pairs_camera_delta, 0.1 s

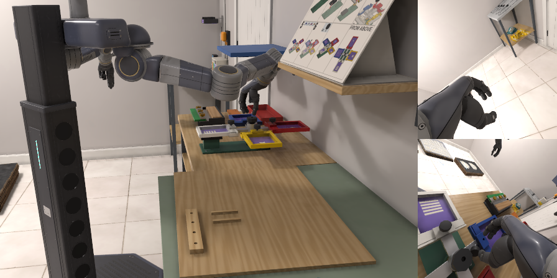R 161 -111 1605, 2 95 30, -59 -23 77, 33, tips 15 23 124, 24 71 125, 7 71 125, -10 40 66, -21 39 60. L -500 -275 2076, 2 95 30, 23 29 -93, 34, tips 15 -22 124, 24 -71 125, 6 -71 125, -10 -41 66, -21 -39 60. Base. Camera 517, -2 -95 -31

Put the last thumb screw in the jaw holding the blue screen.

R: position x=-4 y=-12 z=+9 rotation rx=-0.1 ry=-1.0 rz=-0.3 grip=+1 thumb thumb_x=+0 thumb_y=+0 thumb_z=+0 index index_x=+0 index_y=+0 index_z=+0 middle middle_x=+0 middle_y=+0 middle_z=+0 little little_x=+0 little_y=+0 little_z=+0 | L: position x=+0 y=+0 z=+0 rotation rx=-0.1 ry=+0.0 rz=+0.0 grip=+1 thumb thumb_x=-1 thumb_y=+1 thumb_z=+0 index index_x=+0 index_y=+0 index_z=+0 middle middle_x=+0 middle_y=+0 middle_z=+0 ring ring_x=+0 ring_y=+0 ring_z=-1 little little_x=+0 little_y=+0 little_z=+0
